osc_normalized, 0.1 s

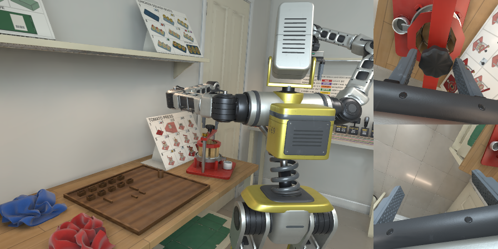R 378 -244 517, 0 0 -100, 0 100 0, 110. L 509 190 236, 0 0 -100, 44 90 0, 59. Base. Camera -881 429 522, 98 -8 -20, -7 -100 4

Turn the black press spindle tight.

[0.000, 0.000, 0.000, 0.000, 0.000, 0.000, -1.00, -0.001, 0.001, -0.003, 0.000, 0.000, 0.319, -0.07, 0.000, 0.000, 0.000]
